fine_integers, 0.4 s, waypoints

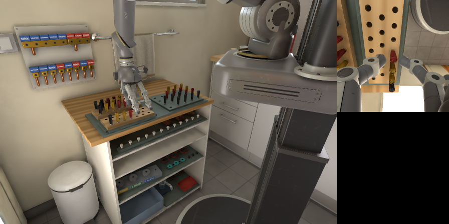R 556 -37 107, -4 3 -100, -88 48 5, 24, tips 0 -25 176, 30 115 165, 0 22 179, -30 115 165. Base. Camera 63 660 485, 36 -82 -45, -91 -40 1
55645,-3733,10670,15875,-26826,-716,2374,0,-2539,17628,3034,11496,16451,0,2165,17886,-3034,11497,16451,0,0,0

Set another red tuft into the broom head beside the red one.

53653,-16787,11646,17563,-25732,-707,2618,0,-2594,17622,3034,12471,15679,0,2355,17787,-3034,12472,15678,0,0,-5
